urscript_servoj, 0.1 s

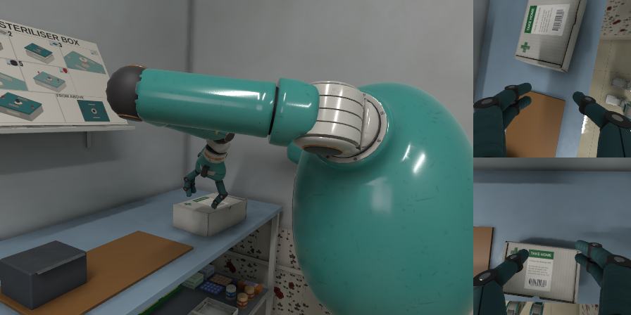R joints 72 46 -43 90 -120 92 -50, 594 -167 202, 39 6 -92, 16 -99 0, 72, tips 0 -45 146, 12 43 147, -12 44 147. L joints 94 51 -85 123 -118 65 -70, 437 33 149, 41 -23 -88, -91 -21 -36, 64, tips 0 41 146, 12 -40 147, -12 -41 147. Torso joints 484. Base. Camera -129 742 398, 54 -83 -14, -84 -55 5
servoj([1.2654, 0.7946, -0.7419, 1.5679, -2.0871, 1.5987, -0.8746]) # right
rq_move(109) # right
set_thumb([0.000, -0.045, 0.146]) # right
set_index([0.012, 0.043, 0.147]) # right
set_middle([-0.012, 0.044, 0.147]) # right
servoj([1.6373, 0.8886, -1.4865, 2.1422, -2.0669, 1.1393, -1.2299]) # left
rq_move(125) # left
set_thumb([0.000, 0.041, 0.146]) # left
set_index([0.012, -0.040, 0.147]) # left
set_middle([-0.012, -0.041, 0.147]) # left
set_torso([0.484])
set_base([0.000, 0.000, 0.0000])

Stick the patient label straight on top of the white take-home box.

servoj([1.2686, 0.7956, -0.7407, 1.5584, -2.0910, 1.5898, -0.8839]) # right
set_index([0.012, 0.044, 0.147]) # right
servoj([1.6276, 1.0431, -1.4496, 2.0958, -1.8694, 1.0560, -1.4249]) # left
rq_move(124) # left
set_index([0.012, -0.040, 0.146]) # left
set_middle([-0.012, -0.040, 0.147]) # left
